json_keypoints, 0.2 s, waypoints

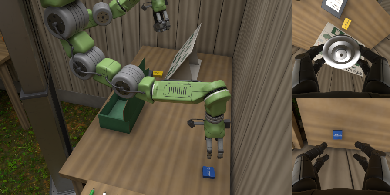R 535 -536 931, 15 -2 -99, 37 93 3, 69, tips 18 -43 147, 18 43 147, -18 42 147, -18 -42 147. L 553 175 1128, 22 -1 -98, 2 100 0, 80, tips 19 49 147, 18 -47 146, -18 -45 146, -18 46 146. Base. Camera 132 -1063 1640, 20 76 -61, 97 -26 0
{"right": {"points": [517.4, -533.6, 1049.6, 518.5, -578.0, 929.5, 551.2, -494.8, 932.3], "thumb": [18.5, -42.8, 146.6], "index": [18.4, 42.6, 146.9], "middle": [-18.4, 42.5, 147.0], "ring": [-18.4, -42.4, 146.8]}, "left": {"points": [526.3, 175.2, 1244.6, 554.1, 224.6, 1127.6, 551.6, 124.6, 1127.5], "thumb": [18.8, 49.1, 146.9], "index": [18.4, -47.0, 146.4], "middle": [-18.4, -45.3, 146.2], "ring": [-18.4, 46.1, 146.1]}, "base": [0.0, 0.0, 0.000]}

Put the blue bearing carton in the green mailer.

{"right": {"points": [518.7, -542.0, 995.4, 515.9, -589.6, 876.5, 551.7, -507.3, 876.6], "thumb": [18.5, -43.0, 146.6], "index": [18.4, 42.9, 146.9], "middle": [-18.4, 42.8, 147.0], "ring": [-18.4, -42.7, 146.8]}, "left": {"points": [526.3, 175.1, 1245.1, 553.9, 217.0, 1128.1, 551.8, 131.9, 1128.1], "thumb": [18.2, 28.2, 145.1], "index": [20.4, -12.0, 140.4], "middle": [-16.4, -10.3, 139.2], "ring": [-16.4, 10.1, 139.1]}, "base": [0.0, 0.1, 0.000]}
